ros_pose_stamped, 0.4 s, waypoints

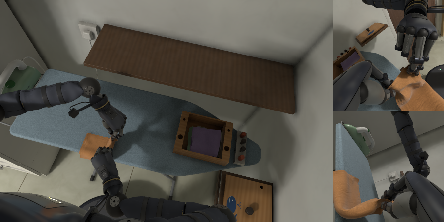R 335 -25 986, 72 12 -69, 38 75 54, 0, tips 16 38 125, 23 51 126, 8 51 127, -10 43 56, -22 42 51. L 411 -30 983, -20 1 -98, 32 95 -5, 0, tips 16 -40 126, 26 -50 126, 8 -50 126, -10 -43 56, -22 -42 51. Base. Camera 120 -253 1833, 47 5 -88, 22 -97 7
right_pose: {position: {x: 0.3354, y: -0.0246, z: 0.9865}, orientation: {x: 0.298, y: 0.868, z: 0.191, w: 0.347}}
right_gripper: {position: 0.0000}
right_thumb: {thumb_x: 0.0157, thumb_y: 0.0376, thumb_z: 0.1252}
right_index: {index_x: 0.0234, index_y: 0.0509, index_z: 0.1258}
right_middle: {middle_x: 0.0079, middle_y: 0.0514, middle_z: 0.1268}
right_ring: {ring_x: -0.0099, ring_y: 0.0431, ring_z: 0.0556}
right_little: {little_x: -0.0218, little_y: 0.0420, little_z: 0.0506}
left_pose: {position: {x: 0.4106, y: -0.0299, z: 0.9830}, orientation: {x: -0.163, y: -0.981, z: 0.010, w: 0.100}}
left_gripper: {position: 0.0000}
left_thumb: {thumb_x: 0.0157, thumb_y: -0.0404, thumb_z: 0.1256}
left_index: {index_x: 0.0264, index_y: -0.0501, index_z: 0.1257}
left_middle: {middle_x: 0.0084, middle_y: -0.0504, middle_z: 0.1258}
left_ring: {ring_x: -0.0098, ring_y: -0.0427, ring_z: 0.0558}
left_little: {little_x: -0.0218, little_y: -0.0416, little_z: 0.0511}
base: {forward: 0.0000, left: 0.0000, turn_left: 0.000}

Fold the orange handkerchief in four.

right_pose: {position: {x: 0.3325, y: 0.0075, z: 0.9814}, orientation: {x: 0.277, y: 0.895, z: 0.054, w: 0.344}}
right_thumb: {thumb_x: 0.0182, thumb_y: 0.0642, thumb_z: 0.1135}
right_index: {index_x: 0.0201, index_y: 0.0383, index_z: 0.1203}
right_middle: {middle_x: 0.0045, middle_y: 0.0371, middle_z: 0.1186}
right_ring: {ring_x: -0.0103, ring_y: 0.0427, ring_z: 0.0557}
right_little: {little_x: -0.0209, little_y: 0.0407, little_z: 0.0516}
left_pose: {position: {x: 0.4119, y: 0.0023, z: 0.9804}, orientation: {x: -0.145, y: -0.977, z: 0.110, w: 0.112}}
left_gripper: {position: 0.0002}
left_thumb: {thumb_x: 0.0178, thumb_y: -0.0680, thumb_z: 0.1137}
left_index: {index_x: 0.0202, index_y: -0.0370, index_z: 0.1197}
left_middle: {middle_x: 0.0045, middle_y: -0.0378, middle_z: 0.1188}
left_ring: {ring_x: -0.0099, ring_y: -0.0429, ring_z: 0.0554}
left_little: {little_x: -0.0211, little_y: -0.0408, little_z: 0.0520}
base: {forward: 0.0001, left: 0.0000, turn_left: 0.001}
